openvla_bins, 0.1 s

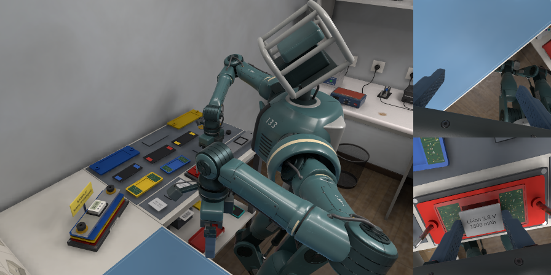R 19 82 1348, -2 84 54, 63 -41 66, 59. L 13 222 751, -2 84 54, 8 -53 84, 110. Base. Camera 849, 2 -84 -54

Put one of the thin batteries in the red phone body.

128 129 129 128 128 128 129 128 128 128 128 128 128 255 128 128 128
